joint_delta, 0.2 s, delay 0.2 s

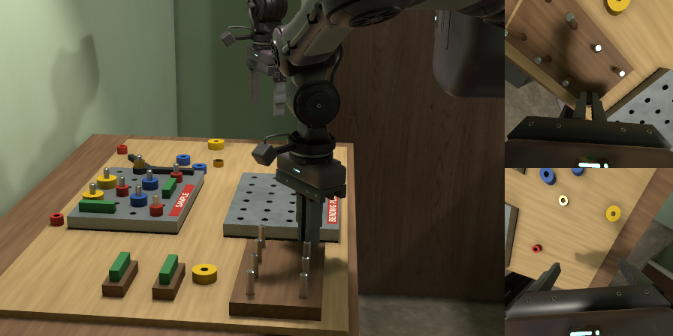R joints 121 61 -134 108 -70 8 -77, 444 -334 119, 0 0 -100, 50 -87 0, 110. L joints 102 51 -125 130 -66 -10 23, 330 194 55, 0 0 -100, 63 -78 0, 9. Torso joints 779. Base. Camera 297 1242 523, 11 -94 -33, -99 -11 0

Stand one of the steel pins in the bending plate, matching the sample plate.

L510503507508490510507491 B500500500
